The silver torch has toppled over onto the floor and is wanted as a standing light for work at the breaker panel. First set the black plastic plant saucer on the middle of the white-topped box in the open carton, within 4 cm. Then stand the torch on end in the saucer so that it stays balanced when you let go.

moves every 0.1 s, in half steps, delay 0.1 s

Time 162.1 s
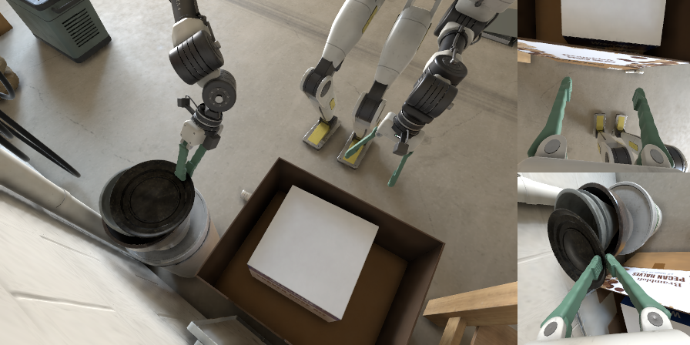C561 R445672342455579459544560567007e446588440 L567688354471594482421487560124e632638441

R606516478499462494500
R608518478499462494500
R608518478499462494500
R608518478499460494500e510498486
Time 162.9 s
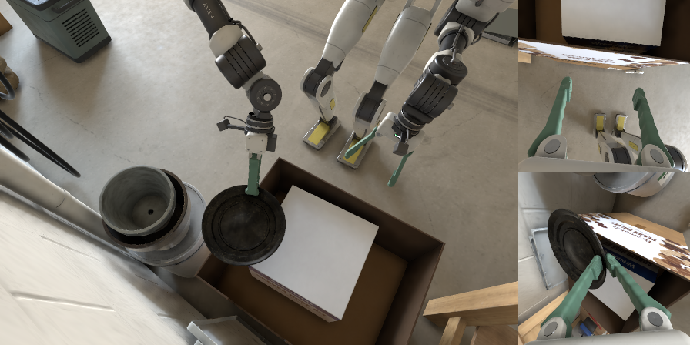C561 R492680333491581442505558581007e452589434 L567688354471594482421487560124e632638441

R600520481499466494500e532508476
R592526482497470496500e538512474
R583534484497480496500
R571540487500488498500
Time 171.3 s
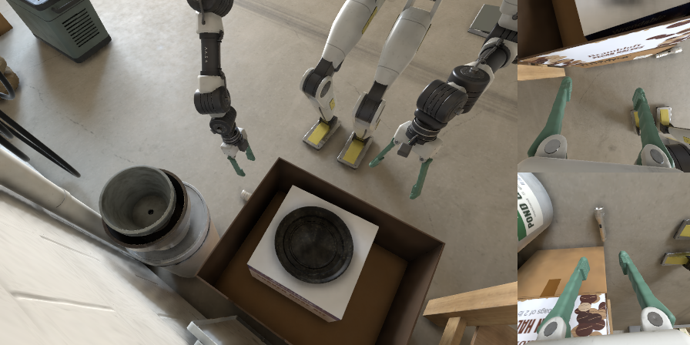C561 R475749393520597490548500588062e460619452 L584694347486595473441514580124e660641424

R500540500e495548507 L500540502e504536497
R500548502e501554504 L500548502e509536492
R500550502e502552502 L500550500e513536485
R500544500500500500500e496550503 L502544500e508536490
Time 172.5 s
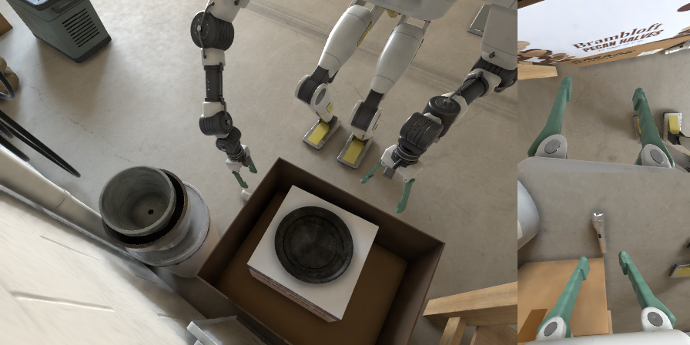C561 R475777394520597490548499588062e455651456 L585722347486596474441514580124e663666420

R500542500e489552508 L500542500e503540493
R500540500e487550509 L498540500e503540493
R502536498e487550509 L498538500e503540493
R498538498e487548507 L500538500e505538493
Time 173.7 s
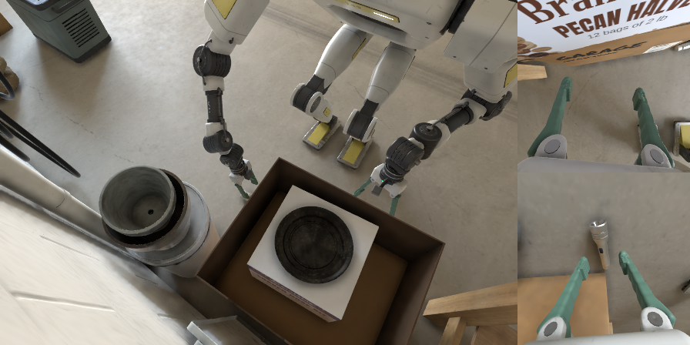C561 R475803393520597490548499588062e449683460 L584748347486595474441513580124e668689412

R500534498e500540508 L500534500498500500500e512524486
R500526500e498536511 L500528500e507524493
R500518500e502526510 L502518502e504516497
R502510500498500500500e505514507 L499510504e499506506
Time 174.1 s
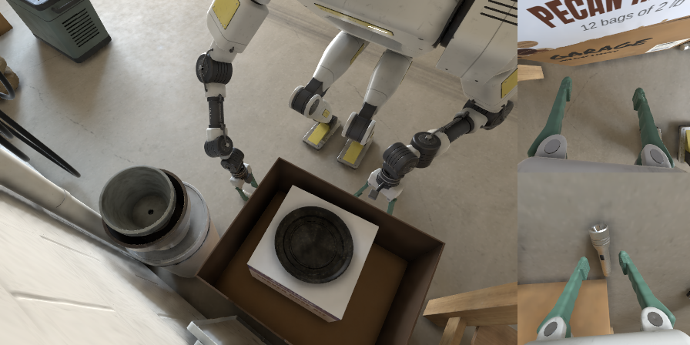C561 R474810393520597490548499588062e449691461 L584755347486595473441514580124e671694408

Le499500504
Le498500502
Le498500502
Le498500502
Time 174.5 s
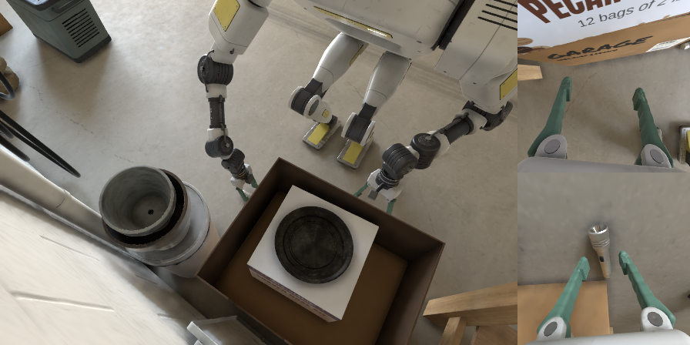C561 R475811393520597489548500588062e450691462 L584756347486595473441514580124e671694409

Le500500502
Le500500500
L500500500
R504508497
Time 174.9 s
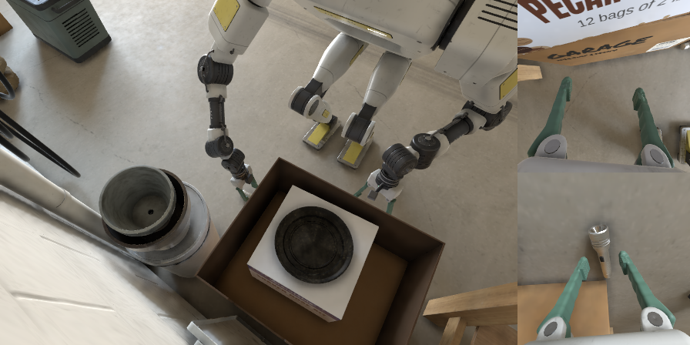C561 R475811393520597489548500588062e450691462 L584756347486595473441514580124e671694409

R509520492500500500486
R516538489
R518552488502500502482
R518556488
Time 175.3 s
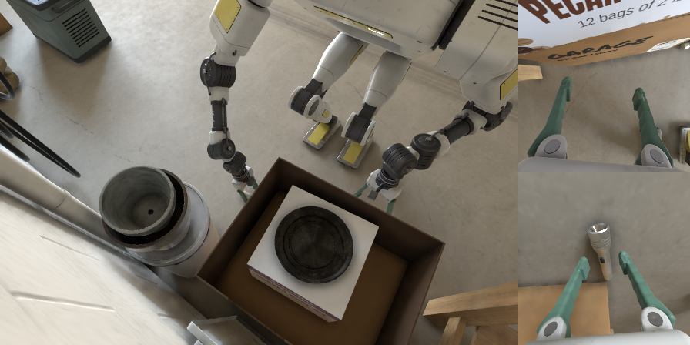C561 R477817391520597489548500588058e456693456 L584756347486595473441514580124e671694409

R513550491
R507534497
R504520497
hold
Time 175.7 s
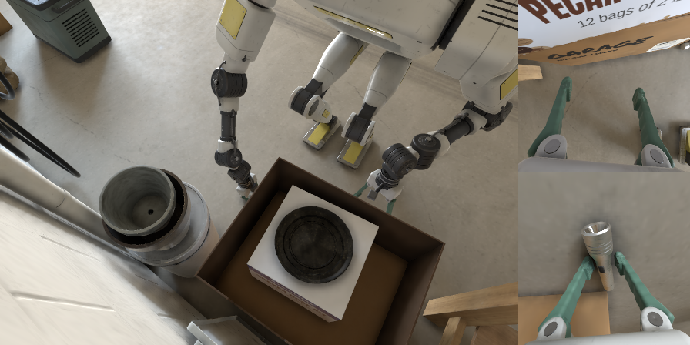C561 R480826390520598490548499588044e464695448 L584756347486595473441514580124e671694409

hold
R500500500498500500460
R500500502500500500460
R500500502500500500460
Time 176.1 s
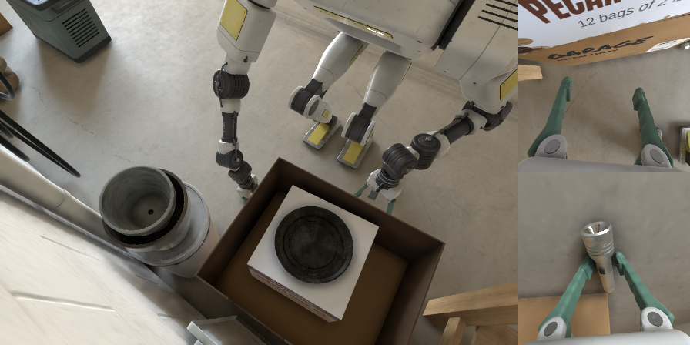C561 R480826390520598489548500588043e464695449 L584756347486595473441514580124e671694409

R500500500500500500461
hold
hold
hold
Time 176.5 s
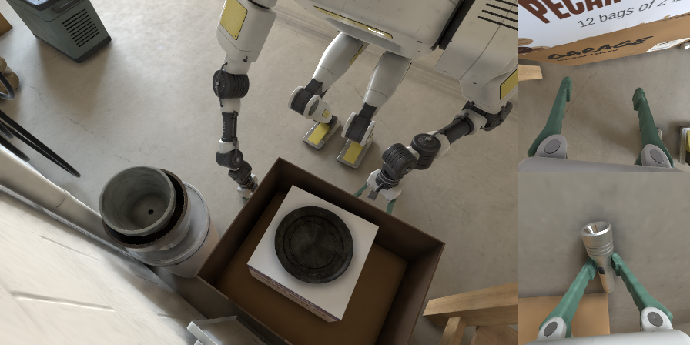C561 R480826390520598490548500588027e464695449 L584756347486595473441514580124e671694409

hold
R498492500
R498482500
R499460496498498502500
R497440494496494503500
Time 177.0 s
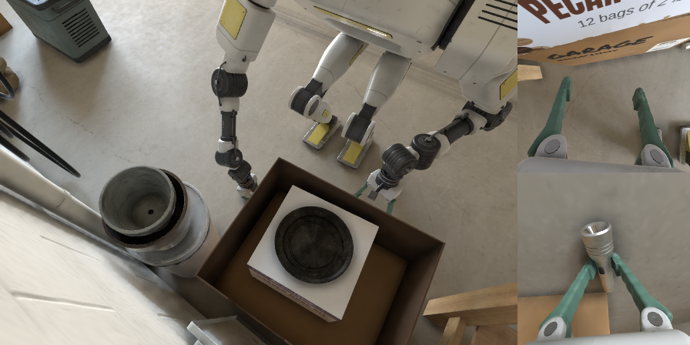C561 R480824390519598490548500588027e460694453 L584756347486595473441514580124e671694409

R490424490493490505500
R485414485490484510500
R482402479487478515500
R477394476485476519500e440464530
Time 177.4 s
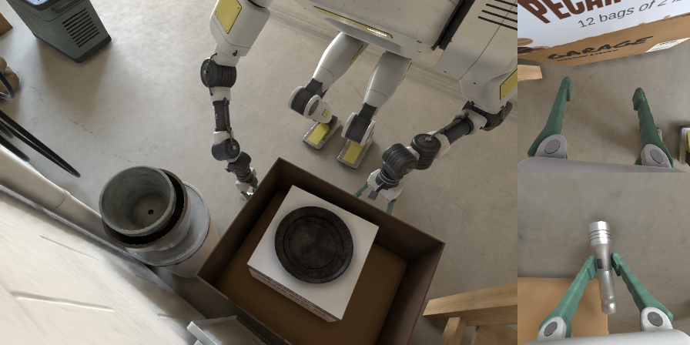C561 R477807388513598485539509592030e448690463 L584756347486595473441514580124e671694409

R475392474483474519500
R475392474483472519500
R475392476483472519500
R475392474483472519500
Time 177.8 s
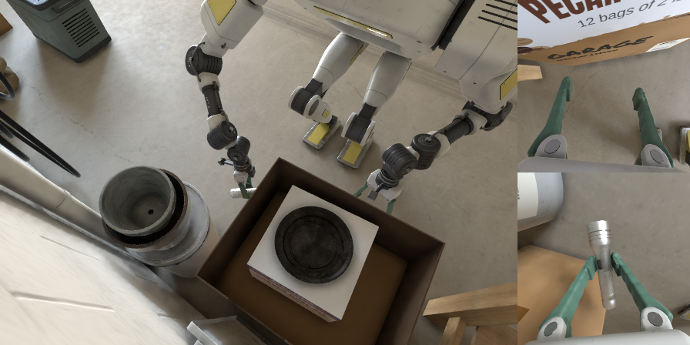C561 R471783382502597474517525595029e436682468 L584756347486595473441514580124e671694409

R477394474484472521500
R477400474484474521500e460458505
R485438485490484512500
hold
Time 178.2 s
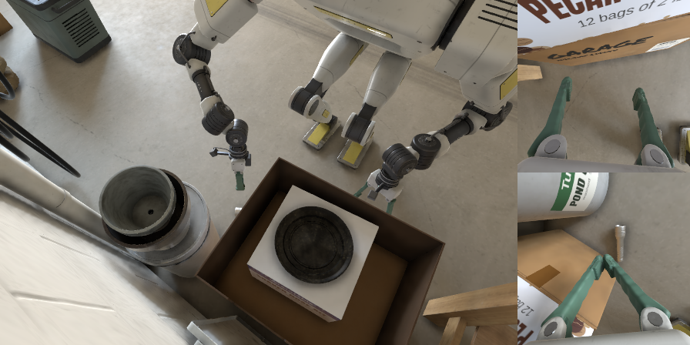C561 R466760377494592462494538592000e428674469 L584756347486595473441514580124e671694409

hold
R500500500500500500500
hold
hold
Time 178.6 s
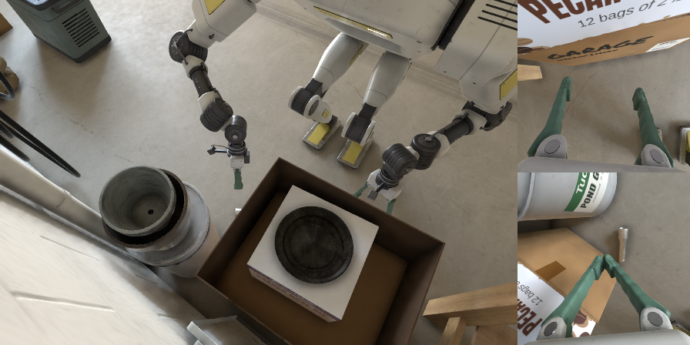C561 R466760377494592462493538592000e428674469 L584756347486595473441514580124e671694409

hold
hold
R502510500502500500524
R502522500504502497540
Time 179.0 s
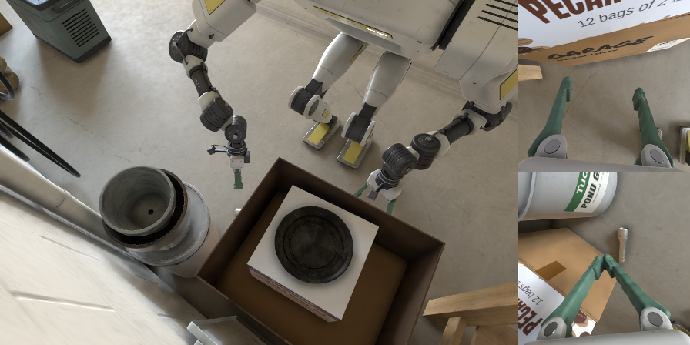C561 R466761377494592462493537592000e429674469 L584756347486595473441514580124e671694409

R506540499505502495540
R506556499507502495540
R510574500511504492540
R512588500512504490528
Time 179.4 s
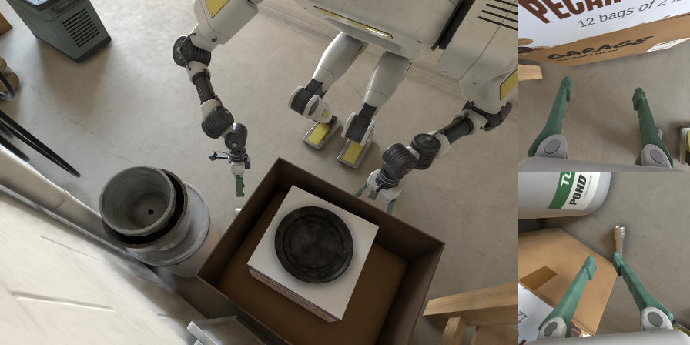C561 R468772376498595468497532595048e433678466 L584756347486595473441514580124e671694409

R512594500514504489500
R512594500514504489500
R512594500512506490500e542524453
R512592498513506491500
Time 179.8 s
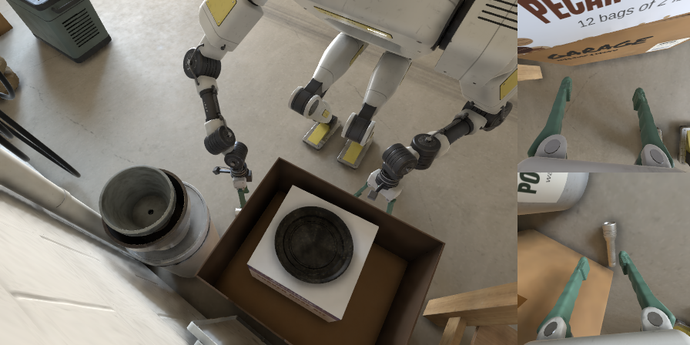C561 R470793377505597478502522598062e442684457 L584756347486595473441514580124e671694409

R509578496511504492500
R508562500509502492500
R504544501505502495500
R504526499504502497500
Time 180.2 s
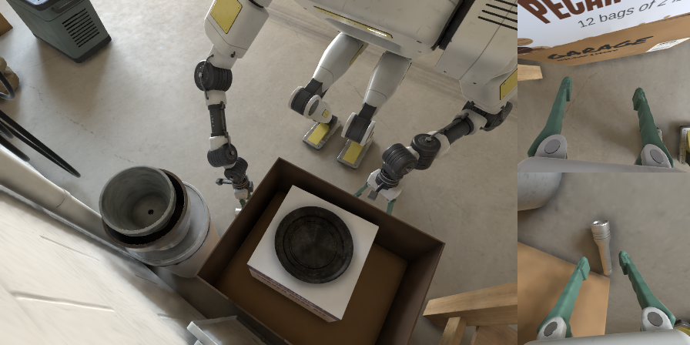C561 R472808376510598485506515599062e451687448 L584756347486595473441514580124e671694409

R502512500
hold
hold
hold
R500510498500500502494
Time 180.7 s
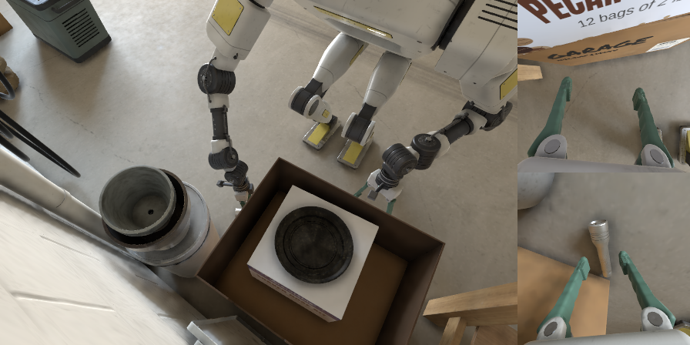C561 R473809376511598485506514599062e452688447 L584756347486595473441514580124e671694409

R501524496500500500486
R505542493
R504556491500500500491
R506554489
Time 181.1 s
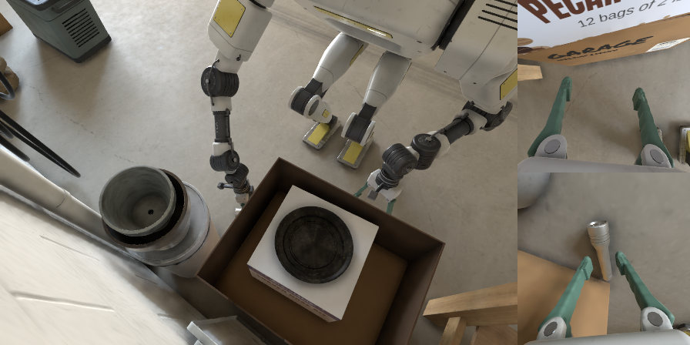C561 R473816375511598486506514599046e460689441 L584756347486595473441514580124e671694409

R502546491
R501534494
R502522498
R500510498
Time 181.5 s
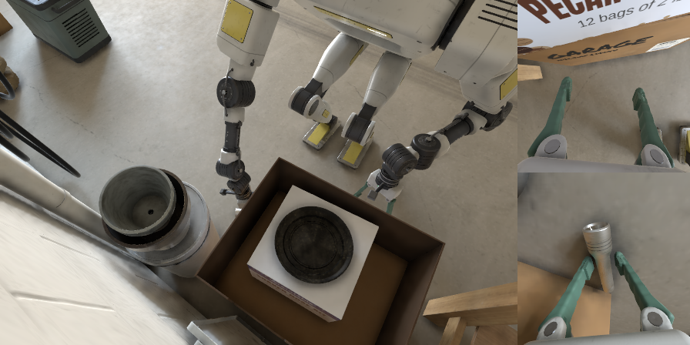C561 R474825373511598485506514599044e474690431 L584756347486595473441514580124e671694409

hold
hold
R500500500500500500460
R500500500500500500460
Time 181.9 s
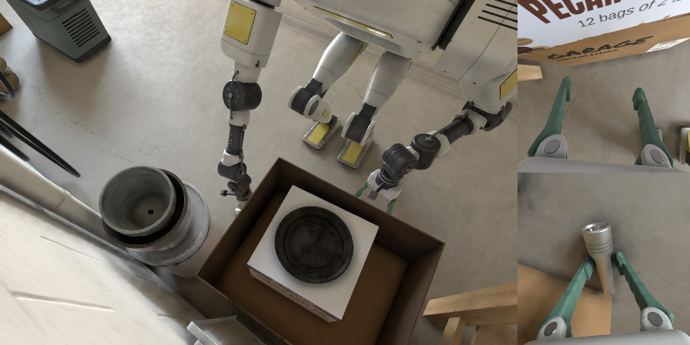C561 R474826373511598485506514599044e475689429 L584756347486595473441514580124e671694409

R500500500500500500460
R500500500500500500467
hold
hold
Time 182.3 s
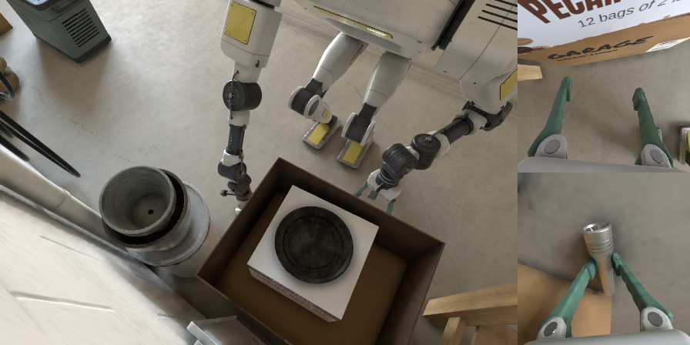C561 R474826373511598485506514599028e475689429 L584756347486595473441514580124e671694409

hold
hold
R500494500
R500484500
R500468498
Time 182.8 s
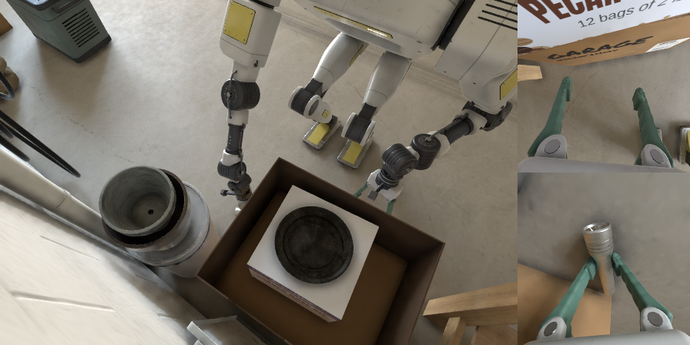C561 R474824373510598486506514599028e471690433 L584756347486595473441514580124e671694409

R498458500498498500500
R496452501496494501500
R496444501493492503500
R496436499491490504500
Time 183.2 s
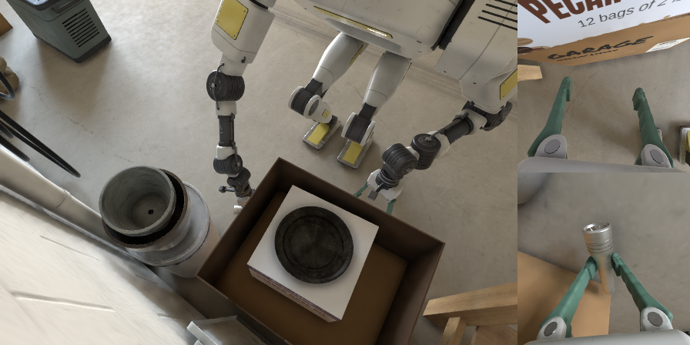C561 R473814373509598483502517599028e457689444 L584756347486595473441514580124e671694409

R496428499489486504500
R491418498483480507500
R490410500480476510500e429466556
R490400500480474510500
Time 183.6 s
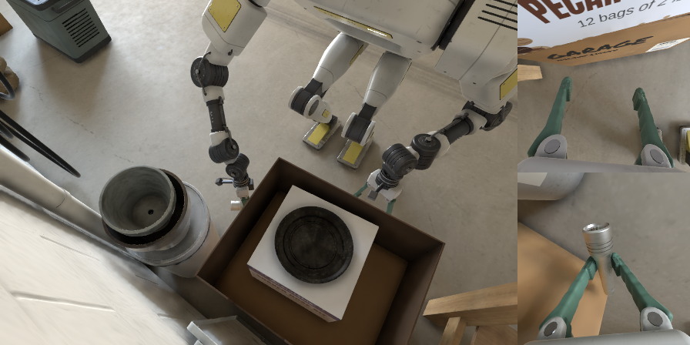C561 R471797373506596472488528595028e442684456 L584756347486595473441514580124e671694409

R492394500478474510500
R489392498476472511500
R490392500476472511500
R489392498476472511500
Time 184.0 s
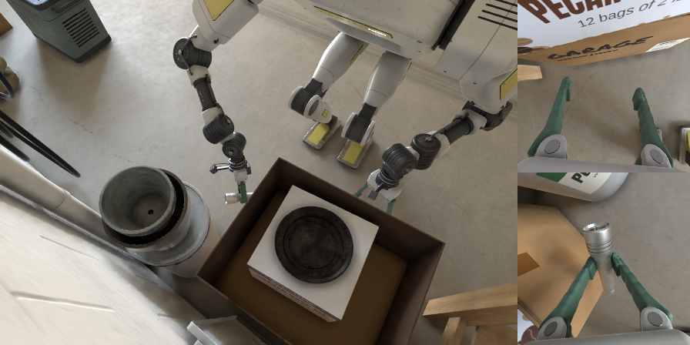C561 R469773373505590457466542584028e429674469 L584756347486595473441514580124e671694409

R489392498476472513500e454448549
R490392500476472513500e458446549
R490390500476472513500e463446552
R491392498476472511500e470450548
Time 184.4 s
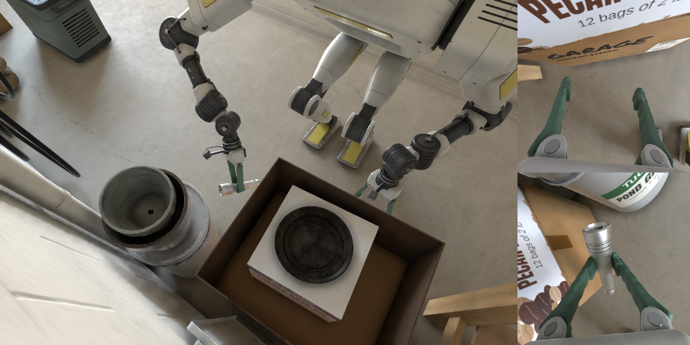C561 R466750373507582443445551566028e420663480 L584756347486595473441514580124e671694409

R495392493476474511500e474450544
R503392485476474513500
R510392478476474515500
R517392470476476515500
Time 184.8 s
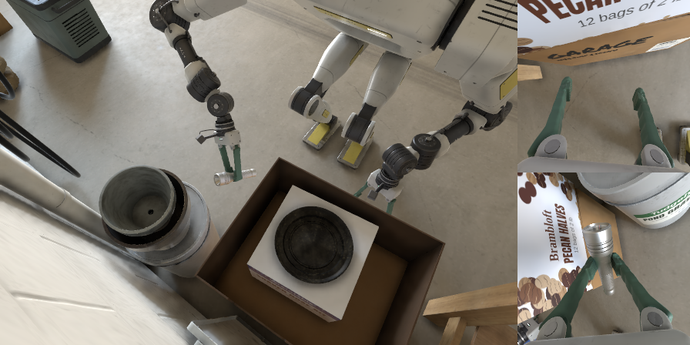C561 R467726370512571431429555544028e415653487 L584756347486595473441514580124e671694409

R521392470478476512500
R522390467478476512500e487468494
R522392467478476514500e486468490
R522392467476476515500e488468490
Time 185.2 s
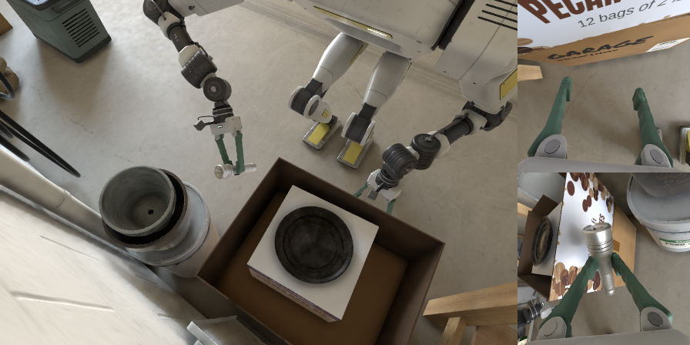C561 R471702364519561423417552521028e412647486 L584756347486595473441514580124e671694409

R524392467476476513500e490470488
R524392467476476513500e491470483
R524394467478476514500e490470480
R528402464478476514500e493476473
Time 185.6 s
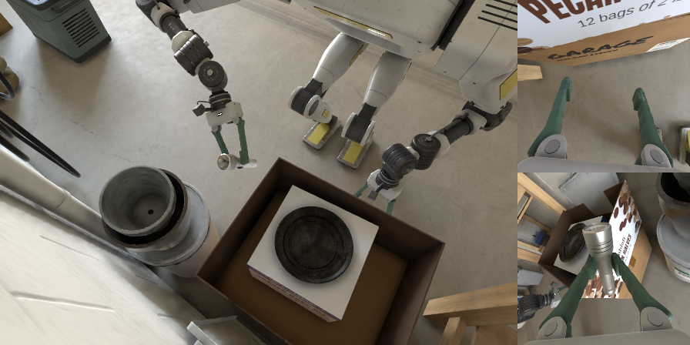C561 R477679356527549417411545497028e410640483 L584756347486595473441514580124e671694409

R535414457478478512500e495484462
R547438446478478510500
R559460436478478510500
R567480426478478510500
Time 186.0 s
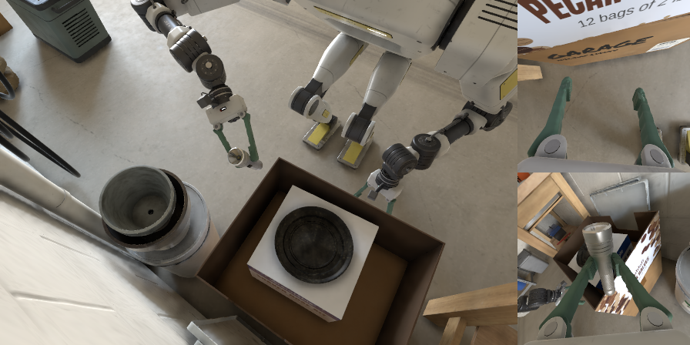C561 R487665345538538416410534475028e410640471 L584756347486595473441514580124e671694409

R575494423478478510500e526536414
R578500420478478510500
R578500420480480510500
R578502420480480510500
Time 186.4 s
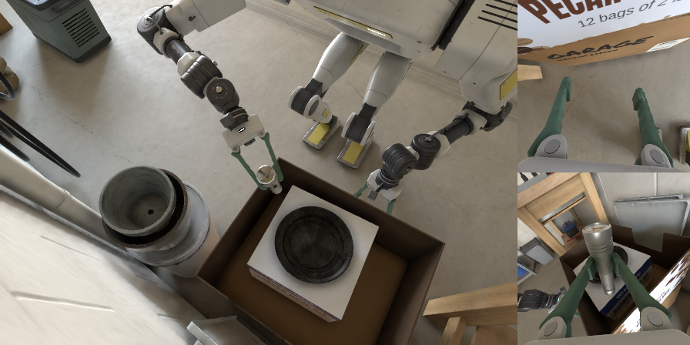C561 R504664328550528418413522455028e418648451 L584756347486595473441514580124e671694409

R578502420480480510500
R577502420480480512500
R573504425480480512500e551506415
R563516437483484509500e548506432
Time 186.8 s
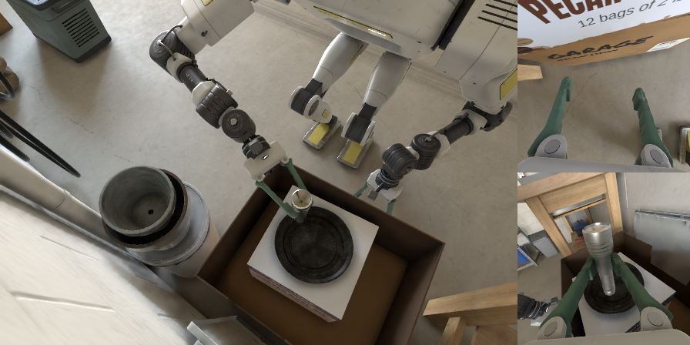C561 R521664311561520423421507439028e429651433 L584756347486595473441514580124e671694409

R548532452489488506500e544514451
R529544470493492503500e534522473
R513548485e522524490
R503538495e512520500
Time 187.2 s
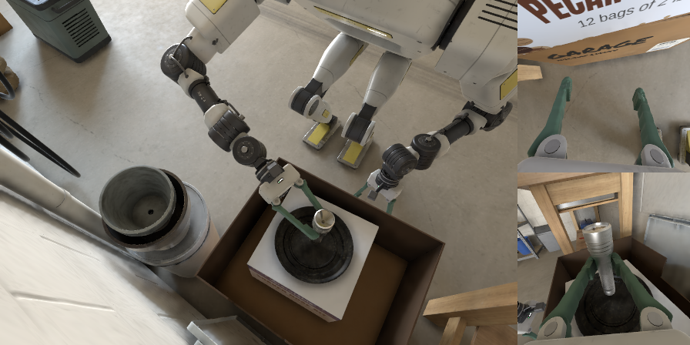C561 R528672304565517426425500434028e436655425 L584756347486595473441514580124e671694409

R500528500500500500500e506512501
R500514500
hold
hold
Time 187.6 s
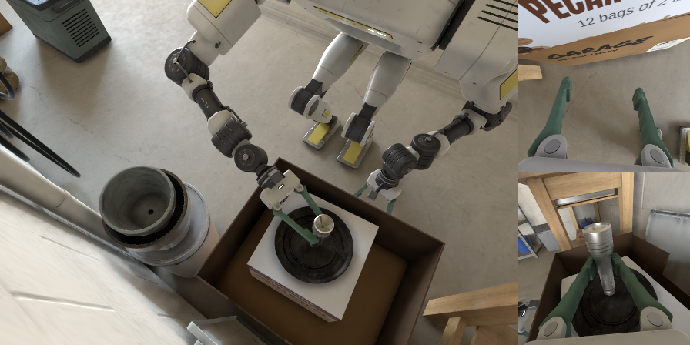C561 R529676303565517426425500434028e437657426 L584756347486595473441514580124e671694409

hold
R498502500
R498506502
R500510502
R500510502
R500508502
